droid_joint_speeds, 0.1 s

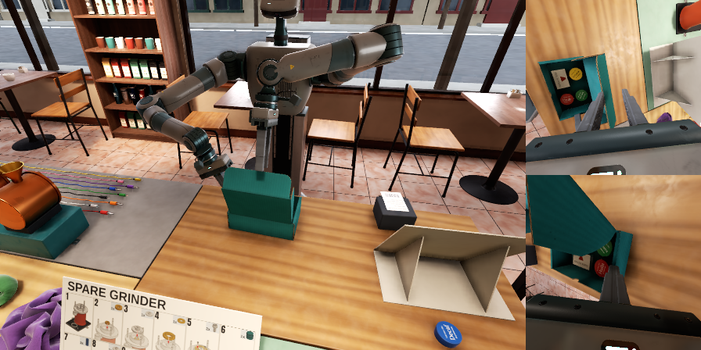R joints 71 36 -83 102 -92 63 60, 587 -47 91, -1 48 -88, 3 -88 -48, 0. L joints 116 24 -111 97 93 -71 -18, 694 99 319, 35 1 -94, 94 1 35, 40. Torso joints 677. Base. Camera 1369 303 756, -80 -24 -56, -28 96 -1

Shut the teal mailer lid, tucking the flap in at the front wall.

[0.01, 0.00, 0.00, 0.01, 0.00, 0.00, 0.01, 1.00, -0.31, -0.37, 0.01, -1.17, 0.63, -0.46, -0.87, 0.56, -0.002, 0.000, 0.000, 0.00]
